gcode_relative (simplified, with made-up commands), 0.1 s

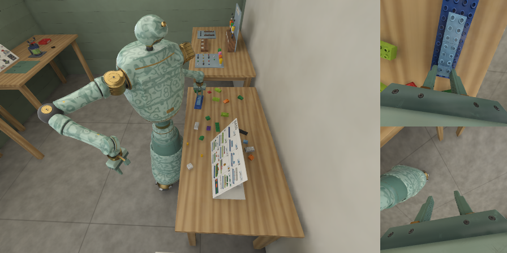R 281 -431 223, 1 -1 -100, 47 -88 1, 50. L -65 472 35, 1 2 -100, -78 -63 -2, 31. Base. Camera 900 -456 1087, -52 42 -74, 66 75 -3

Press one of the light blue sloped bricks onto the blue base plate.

T2 G91 G1 X-0.1 Y-0.5 Z-1.7 A0.0 B0.0 C0.0 S20.8
